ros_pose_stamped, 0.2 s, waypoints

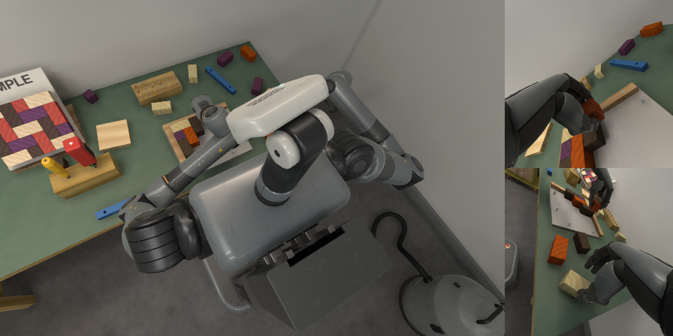R 367 -369 70, 2 3 -100, 61 79 3, 45, tips 17 16 123, 26 78 125, 6 77 125, -13 40 67. L 495 -49 94, 23 0 -97, -97 0 -23, 32, tips 16 -23 123, 26 -72 125, 6 -72 124, -13 -42 57. Base. Camera -43 147 905, 30 -28 -91, -49 -87 10
right_pose: {position: {x: 0.3669, y: -0.3687, z: 0.0701}, orientation: {x: 0.323, y: 0.946, z: 0.015, w: 0.005}}
right_gripper: {position: 0.0447}
right_thumb: {thumb_x: 0.0168, thumb_y: 0.0161, thumb_z: 0.1235}
right_index: {index_x: 0.0263, index_y: 0.0775, index_z: 0.1246}
right_middle: {middle_x: 0.0056, middle_y: 0.0771, middle_z: 0.1247}
right_ring: {ring_x: -0.0131, ring_y: 0.0398, ring_z: 0.0665}
left_pose: {position: {x: 0.4952, y: -0.0488, z: 0.0943}, orientation: {x: -0.704, y: 0.701, z: -0.083, w: 0.084}}
left_gripper: {position: 0.0322}
left_thumb: {thumb_x: 0.0164, thumb_y: -0.0229, thumb_z: 0.1234}
left_index: {index_x: 0.0258, index_y: -0.0717, index_z: 0.1246}
left_middle: {middle_x: 0.0056, middle_y: -0.0715, middle_z: 0.1243}
left_ring: {ring_x: -0.0135, ring_y: -0.0417, ring_z: 0.0566}
base: {forward: 0.0000, left: 0.0000, turn_left: 0.000}

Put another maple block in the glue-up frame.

right_pose: {position: {x: 0.3669, y: -0.3686, z: 0.0694}, orientation: {x: 0.324, y: 0.946, z: 0.013, w: 0.002}}
right_gripper: {position: 0.0450}
right_thumb: {thumb_x: 0.0170, thumb_y: 0.0161, thumb_z: 0.1235}
right_index: {index_x: 0.0263, index_y: 0.0773, index_z: 0.1246}
right_middle: {middle_x: 0.0056, middle_y: 0.0768, middle_z: 0.1242}
right_ring: {ring_x: -0.0132, ring_y: 0.0398, ring_z: 0.0666}
left_pose: {position: {x: 0.4954, y: -0.0482, z: 0.0942}, orientation: {x: -0.704, y: 0.700, z: -0.083, w: 0.084}}
left_gripper: {position: 0.0176}
left_thumb: {thumb_x: 0.0174, thumb_y: -0.0359, thumb_z: 0.1204}
left_index: {index_x: 0.0249, index_y: -0.0655, index_z: 0.1235}
left_middle: {middle_x: 0.0056, middle_y: -0.0654, middle_z: 0.1230}
left_ring: {ring_x: -0.0133, ring_y: -0.0413, ring_z: 0.0573}
